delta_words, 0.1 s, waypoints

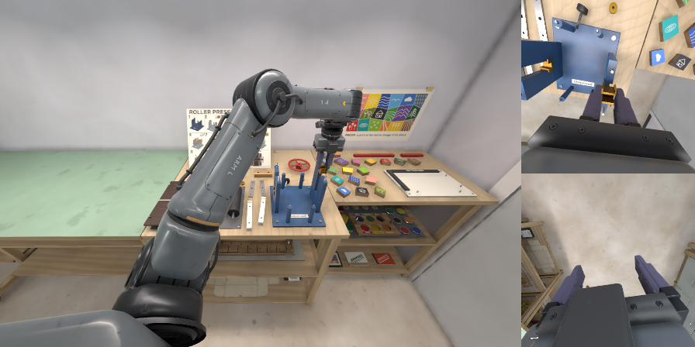R 298 343 -384, 0 100 0, 12 0 -99, 94. L 244 389 583, 0 100 0, 100 0 1, 25. Base. Head 83 36. Camera 603, 0 59 80, 100 0 0

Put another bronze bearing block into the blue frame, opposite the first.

R right 0 L left 1 down 13 tipnear 3 close 23 B500500500 E500500
